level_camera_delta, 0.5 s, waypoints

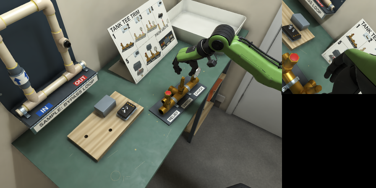R 173 595 615, 11 99 11, -89 5 45, 31, tips 15 24 124, 24 70 125, 7 70 125, -10 40 66. Base. Camera 773, -1 77 64, 100 1 0

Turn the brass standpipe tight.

R498504499523418459501t500500500i500500500m500500500r500500500 B500500501
